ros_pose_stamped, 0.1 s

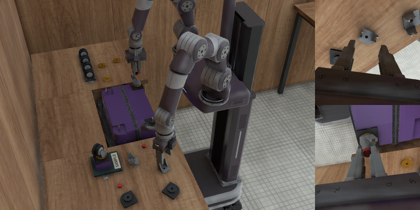R 314 -195 121, 1 0 -100, 100 1 1, 16. L 336 355 83, 0 -2 -100, -78 -62 1, 49. Base. Camera 643 1355 1273, -20 -72 -66, -96 28 -1
right_pose: {position: {x: 0.3142, y: -0.1955, z: 0.1207}, orientation: {x: 0.702, y: 0.712, z: 0.002, w: 0.004}}
right_gripper: {position: 0.0158}
left_pose: {position: {x: 0.3357, y: 0.3552, z: 0.0826}, orientation: {x: 0.900, y: -0.435, z: 0.005, w: 0.006}}
left_gripper: {position: 0.0492}
base: {forward: 0.0000, left: 0.0000, turn_left: 0.000}

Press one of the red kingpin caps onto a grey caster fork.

right_pose: {position: {x: 0.3144, y: -0.1954, z: 0.1206}, orientation: {x: 0.702, y: 0.712, z: 0.002, w: 0.004}}
right_gripper: {position: 0.0000}
left_pose: {position: {x: 0.3366, y: 0.4104, z: 0.0717}, orientation: {x: 0.942, y: -0.334, z: 0.005, w: 0.001}}
